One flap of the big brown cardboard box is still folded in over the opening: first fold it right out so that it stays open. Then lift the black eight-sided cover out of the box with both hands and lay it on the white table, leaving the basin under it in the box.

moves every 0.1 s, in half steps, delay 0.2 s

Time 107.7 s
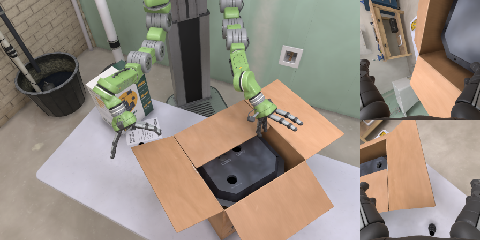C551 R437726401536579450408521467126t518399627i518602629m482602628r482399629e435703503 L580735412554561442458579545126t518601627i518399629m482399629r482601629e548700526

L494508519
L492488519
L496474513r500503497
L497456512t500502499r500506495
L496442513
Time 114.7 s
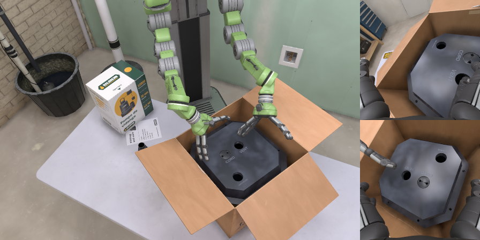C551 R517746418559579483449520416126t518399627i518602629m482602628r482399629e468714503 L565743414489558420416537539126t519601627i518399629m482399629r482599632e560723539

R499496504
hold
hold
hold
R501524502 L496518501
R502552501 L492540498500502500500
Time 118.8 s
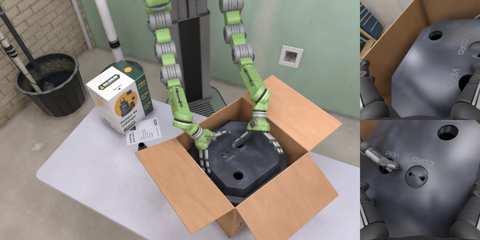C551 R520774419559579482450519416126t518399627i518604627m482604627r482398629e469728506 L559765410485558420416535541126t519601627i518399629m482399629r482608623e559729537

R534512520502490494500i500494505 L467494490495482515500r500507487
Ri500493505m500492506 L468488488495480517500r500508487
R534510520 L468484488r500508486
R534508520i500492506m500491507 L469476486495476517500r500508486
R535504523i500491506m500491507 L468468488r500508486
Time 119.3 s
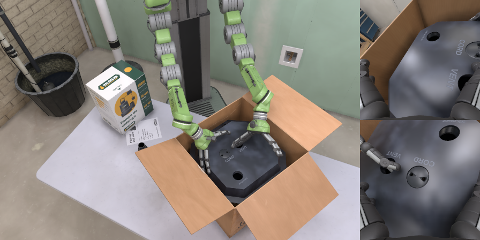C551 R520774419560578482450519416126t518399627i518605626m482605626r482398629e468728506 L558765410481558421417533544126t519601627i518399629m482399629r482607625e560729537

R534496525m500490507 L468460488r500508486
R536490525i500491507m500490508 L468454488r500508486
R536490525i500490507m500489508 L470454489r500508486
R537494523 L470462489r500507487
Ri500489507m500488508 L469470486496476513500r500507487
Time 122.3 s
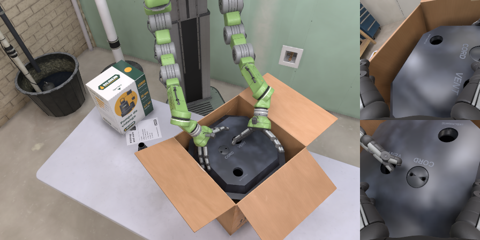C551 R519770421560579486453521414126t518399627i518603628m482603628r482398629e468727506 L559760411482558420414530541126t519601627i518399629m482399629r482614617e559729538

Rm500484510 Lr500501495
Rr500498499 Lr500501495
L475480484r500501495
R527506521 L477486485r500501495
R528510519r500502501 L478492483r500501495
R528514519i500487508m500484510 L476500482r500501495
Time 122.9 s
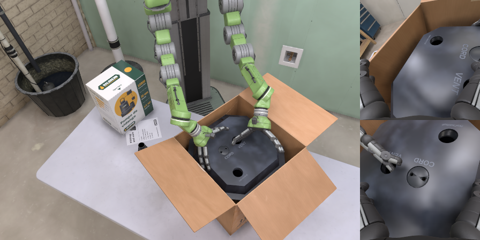C551 R518770421560579486453520414126t518399627i518603628m482603628r482395627e468727506 L559760411482558420414530541126t519601627i518399629m482399629r482614617e559729538

R526514518r500503502 L478506483496476507500r500501495
R526514518 L477510485496478505500r500501495
R524508518m500484510 L479512487497480503500r500501495
R524504518 L479512492496482501500r500501495
L483520495498482499500r500501495
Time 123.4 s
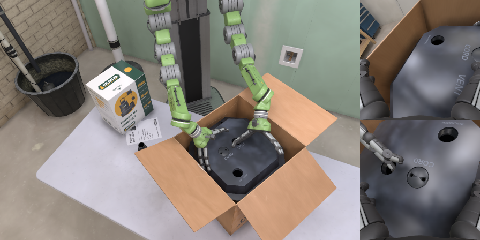C551 R519773421560578485453520414126t518399627i518602628m482603628r482398629e468729507 L559764410482558420414531541126t519601627i518399629m482399629r482614617e559729537

R523504515502494499500m500484510 L486528498500480500500r500501495
R521504514 L488526499498480499500r500501495
L488522499r500501495
Ri500489507 L486520498498480501500r500501495
L487520496r500501495
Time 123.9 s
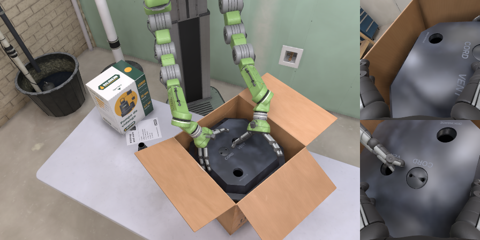C551 R519773421560579484453519414126t518399627i518601629m482601629r482398629e468729507 L559765410483559421417534544126t519601627i518399629m482399629r482613617e559729537

Ri500490507m500486509 Lr500501495
Lr500501495
R519502514503490497500 L488518499493480502500r500501495
R514502515505488497500i500490507m500486509 L495514509487476500500r500501495
R508506515507488496500 L499510516485476502500r500501495
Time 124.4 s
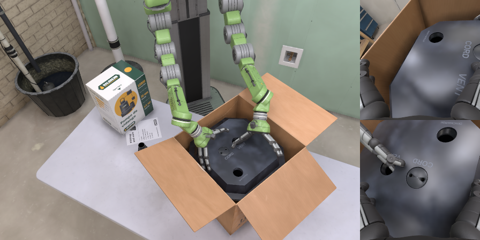C551 R519773421560579484453519414126t518399627i518602629m482602629r482398629e468729507 L559766410483560422416533544126t519601627i518399629m482399629r482613617e559728536

R507514512507490496500m500487509 L500512515r500501495
R505522510507494496500 L498512506494486500500r500501494
R506524508i500491506m500488508 L498514501r500502494
R507524511i500492506m500489508 L494516498496490501500r500502493
R513518512507492498500 L491516495496488501500r500502494
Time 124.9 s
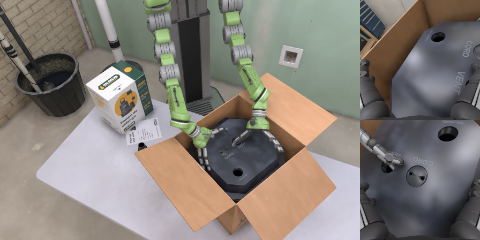C551 R518773422561578487455520413126t518399627i518601630m482600630r482398629e467728506 L560765413488556418414534537126t519601627i518399629m482399629r482612618e558733541

R518514516i500493505m500490507 L485516494494484500500r500502494
R522512517507490496500 L482514490493480502500r500501494
R526510518506488495500m500489508 L477514485492478506500r500501495
R528510519r500499499 L474512482r500501495
R530508519 L474508482493480508500r500501495
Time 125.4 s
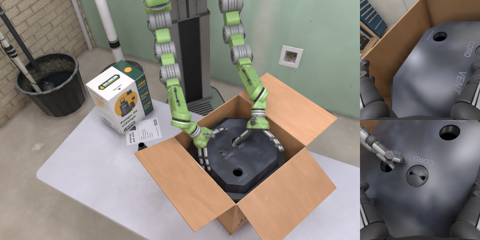C551 R518774422560579487456519412126t518399627i518604627m482603628r482398629e468729506 L561765413490556418412534534126t519601627i518399629m482399629r482613617e558733541

R528510519i500488509 L473504479492480514500r500501495
R526510516503490497500m500486510 L473496479491480516500r500501495
Ri500487510 L471486477491478516500r500501495
R525506516503492497500i500486510m500485511 L470476474491480516500r500501495
R526500516i500485510m500484511 L469468476r500501495
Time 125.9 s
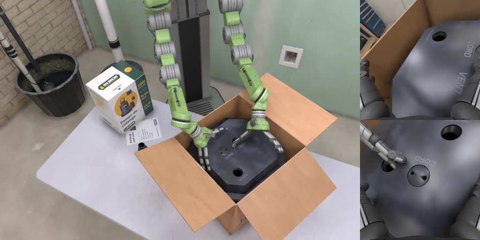C551 R518774422560579487456518412126t518399627i518605626m482604627r482398629e468729507 L560766412488558419413533537126t519601627i518399629m482399629r482613617e558732539

R528494519501492496500 L471462479490480512500r500501495
R529488521i500484510 L474458482r500501495
R529488523i500484510m500483511 L474458484r500501495
R529494521i500484510 Lr500501495
R529500521501490496500i500484510m500483511 Lr500501495
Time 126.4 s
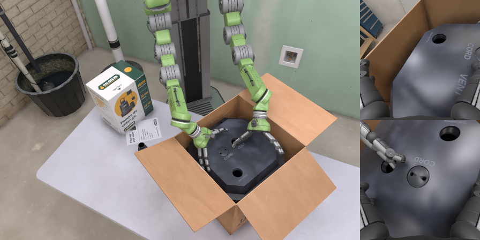C551 R518772421560579486455519413126t518399627i518604627m482604627r482398629e467728507 L560763410485557419413531538126t519601627i518399629m482399629r482613617e559730539

Rm500483511r500499499 Lr500501495
Ri500484510 Lr500501495
Ri500483510 Lr500501495
R529496521i500483511r500499499e513498498 L471472485r500501495e475486493
R529484521m500482512e513486498 L472458483r500501495e475476493
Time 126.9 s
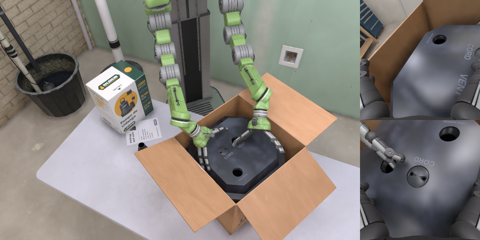C551 R518771421560579486455520413126t518399627i518604627m482603628r482398629e467728507 L560762411485557419413531538126t519601627i518399629m482399629r482613617e559730539

R529466521e514474496 L472440483r500501495e476464491
R529464521i500482511e514468496 L472438483r500501495e476460491
R529472521e514470496 L471446485r500501495e475462493
R529476521r500499499e513470498 L471452485r500501495e475464493
R530474519m500481512e513470498 L472450483r500501495e475462493
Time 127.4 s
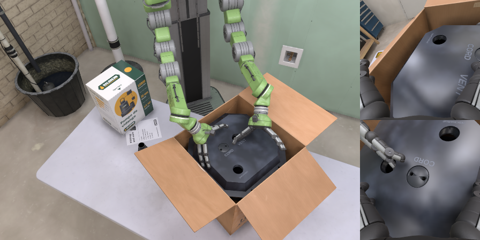C551 R518764422560579486455520413126t518399627i518603628m482603628r482398628e467722507 L560755411485557419413532538126t519601627i518399629m482399629r482613617e559724539

R529474521e514470496 L472450483r500501495e476464491
R529480521e513474498 L471456485r500500496e475466493
Ri500482511e513480498 Lr500500496e475472493
Rm500481512 L472476483r500500496
Ri500481511 L472480483r500500496
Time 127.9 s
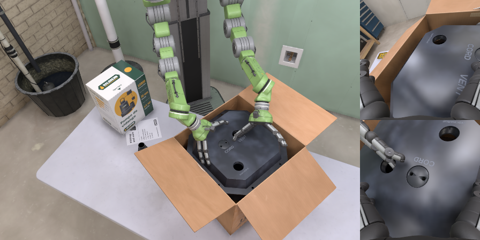C551 R518759421560579486455520413126t518399627i518603628m482603628r482398628e467716507 L560749411485557419413532538126t519601627i518399629m482399629r482613617e559718539

Lr500500496
Lr500500496
Rm500481512 Lr500500496
R529498523m500480512 L471474485r500500496
R529490521i500481511e511486497 L471466485r500500496e476478491
R529476521e512472495 L472452483r500500496e476464491
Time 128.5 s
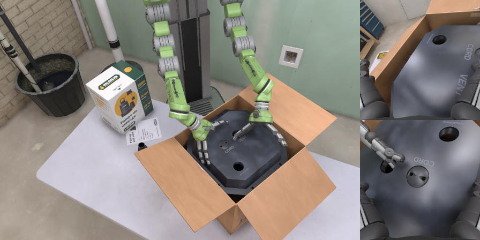C551 R518759421560579486454520413126t518399627i518603628m482603628r482397628e467716507 L560750411485557419413532538126t519601627i518399629m482399629r482613617e559718539

R529462521e512458495 L472436483r500500496e476452491
R529452523e512452495 L471428485r500500496e476446491
R529442521e512446495 L471418485r500500496e476440491
R529444521i500481511e512446495 L472422483r500500496e474440490
R529452521e512450495 L472428483r500500496e474442490
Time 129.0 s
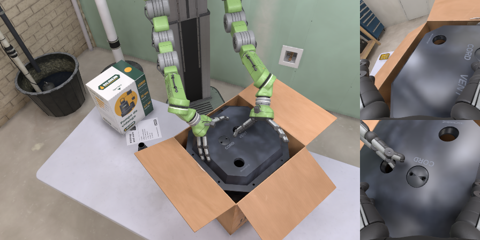C551 R518748421560579486454520413126t518399627i518603628m482602628r482397628e467706507 L560739411485557419413532538126t519601627i518399629m482399629r482613617e559708539

R529456521r500500501e512452495 L472432483r500500496e476444491
R529456521r500500501e512452495 L472430483r500500496e476446491
R529456521m500481512r500501501e512452495 L472432483r500500496e476446491
R529458521r500503502e511454497 L472436483r500500496e474448490
R527456521i500481511e511454497 L472434483r500500496e474446490
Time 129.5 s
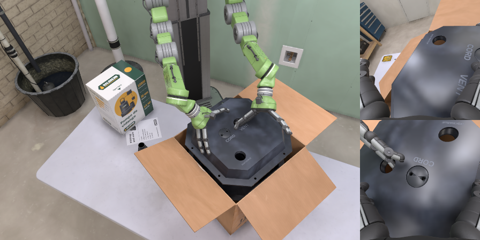C551 R518736421560579487455520413126t518399627i518602628m482602629r482395627e467694507 L560727411485557419413532538126t519601627i518399629m482399629r482614617e559696539

R527456521r500502500e511454497 L471432485r500500496e474446490
R529456521r500501499e511454497 L471430485r500500497e474446490
R529456521r500502498e511454497 L471432485r500500497e474446490
R529460521r500501497e511456497 L472434483r500500497e476446491
R529468521r500499495e511460497 L472442483r500500497e476450491
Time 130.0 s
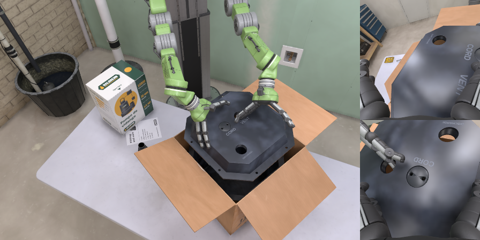C551 R518724421560579487455520413126t518399627i518603628m482602628r482397629e467682507 L560715411485557419413532538126t519601627i518399629m482399629r482614617e559684539

R529480521r500497493e511472497 L472456483r500500497e476462491
Rr500495491 Lr500500497
Ri500481512r500494489 Lr500500497
R529502521r500493487 Lr500500497
Rr500493487 Lr500499497
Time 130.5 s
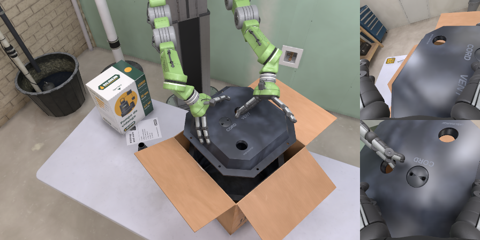C551 R518720421560579487455520413126t518399627i518602628m482602628r482394626e467676507 L560710411485557419413531538126t519601627i518399629m482399629r482614617e559678539

Rr500494488 L471476485r500499497
Rr500497491 Lr500499497
Rr500498493 Lr500499497
Rr500503502 Lr500499497
Rr500505503 Lr500499497
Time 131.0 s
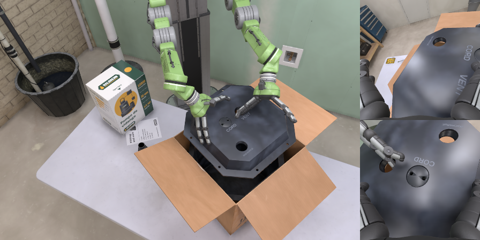C551 R518720422560579487455520413126t518399627i518602628m482602628r482389620e467676507 L560710411485557419413532538126t519601627i518399629m482399629r482614617e559678539

R524498524r500506504 L466478488r500499497
R518498532497492497500r500506502 L460474494493478510500r500499497
R510496543495492496500r500503499 L451472502493480510500r500499497
R504496551495492496500r500501497 L443468510491480510500r500499497
R497498558495492494500r500499495 L436468519489482507500r500499497
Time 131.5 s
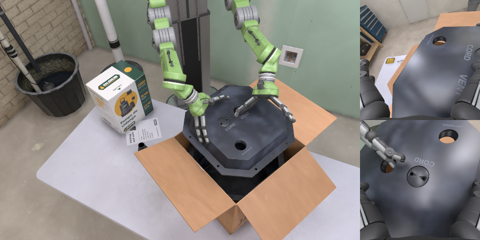C551 R516719423560578485454519413126t518399627i518603628m482602628r482394626e466679510 L558710412484557419413531539126t519601627i518399629m482399629r482613617e558680540

R492504562495494494500r500498494 L431470523488482507500r500499497
R486508569495494494500r500497492 L426474530488482507500r500499497
R480510573493494494500r500496491 L420478537487482509500r500499497
R477514579494492492500r500495490 L416480544487482509500r500499497
R474518582494492492500i500480512r500495490 L413484547488482507500r500499497
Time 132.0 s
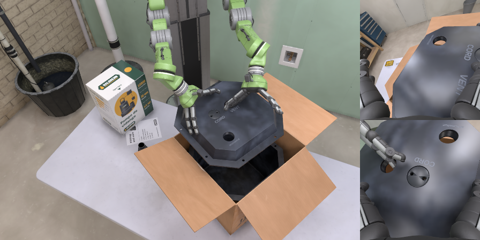C551 R506719435562576479451516414126t518399627i518603628m482602628r482392624e460690523 L547709422483554418416536541126t519601627i518399629m482399629r482614617e553687551

R473520584493492494500r500495490 L412486551488482507500r500499498
R471520583493492494500r500496491 L411490553487482509500r500499498
R472520581495490494500r500497492 L413492554487482509500r500499498
R474522582495490494500r500498493 L413492554487484509500r500499498
R474524582493490494500r500498493e493534567 L413494555487484509500r500499498e473512527
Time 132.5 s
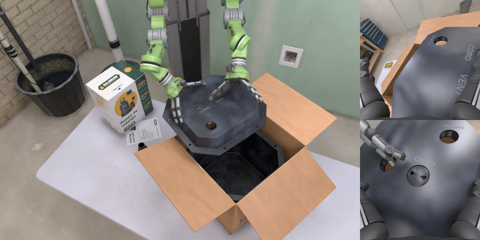C551 R492724452564572474449514415126t518399627i518603628m482602628r482387618e454700542 L533710438484551416418540540126t519601627i518399629m482399629r482614617e547696567

R472524581493490496500r500498494 L413496555485484508500r500499498
R472526579493488496500r500498494 L412496557r500499498
R475526578493488496500m500482512r500498494 L414496558485484508500r500499498
R478526575495488496500r500498494 L416496552485486508500r500499498
R481524570495488496500i500479513r500498494 L419498547r500499498
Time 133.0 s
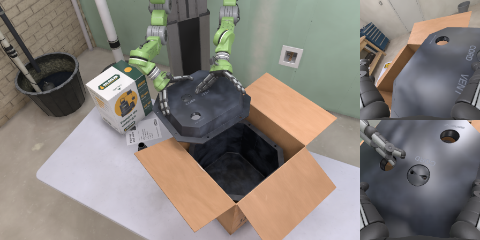C551 R478729468566569470448512415126t518399627i518603628m482602628r482387618e452706560 L519714455485547413418543537126t519601627i518399629m482399629r482614617e545701583

R488522563r500498494 L425496540489488507500r500499498
R494522555494486498500r500498494 L432494532488486505500r500499498
R498520548r500498494 L436492525r500499498
R504518543r500498494 L440490518491488503500r500499498
R513514535496488499500i500478514m500481513r500498494 L449488510r500499498
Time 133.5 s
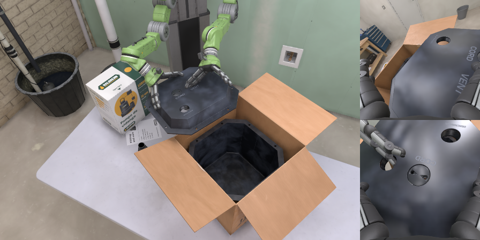C551 R468734480567567468449511415126t518399627i518604627m482603628r482387618e453707570 L509717467486544411417543535126t519601627i518399629m482399629r482613617e545704594

Ri500477514r500499494 Lr500499498
R526508516r500499494 Lr500499498
Rr500499494 Lr500499498
Rr500499494 Lr500499498
Rr500499494 Lr500499498
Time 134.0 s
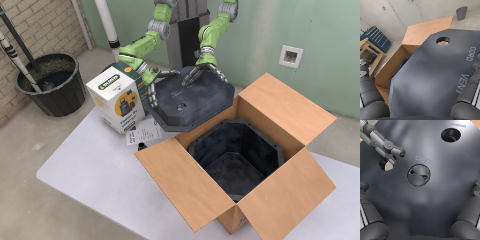C551 R466734482568566468449511415126t518399627i518604627m482603628r482387618e453707572 L507717470485543411417543535126t519601627i518399629m482399629r482613617e545705596

Rr500499494 Lr500499498
Rm500480513r500499494 Lr500499498
Rr500499494 Lr500499498
Rr500499494 Lr500499498
Rr500499494 Lr500499498
R526508518r500499494 L463484491r500499498
R520512523i500476514r500499494 L459486498r500499498
R516514530r500499494 L455488505491488503500r500498498
R515516534496486501500r500499494 L452490509r500499498
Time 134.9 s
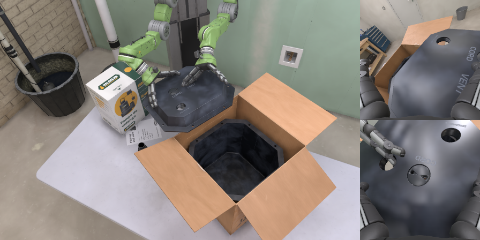C551 R465735483568567468449511415126t518399627i518604627m482603628r482387618e454707572 L506718470485543411417543535126t519601627i518399629m482399629r482613617e545705596

R512518537r500499494 L451494510r500498498
R509522538r500499494 L448494514491486502500r500498498
R506524542496488501500m500480514r500499494 L445496515r500498498
R504526543i500476515r500499494 L445498517491486502500r500498498
R503526545495488503500r500499494 L444500519r500499498
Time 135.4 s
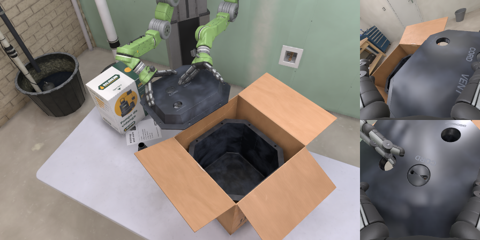C551 R460738489568566468450511414126t518399627i518604627m482603628r482387618e455708575 L501721477485542411416542534126t519601627i518399629m482399629r482613617e546706600

R505530547m500479514r500499494 L444502521r500499498
R504530549497488503500r500499494 L446502520492484500500r500499498
R504530549r500499494 L449500518r500499498
R505532547499486504500r500499494 L451502517490482499500r500499498
R507534546m500478515r500499494 L452506515492480498500r500499498
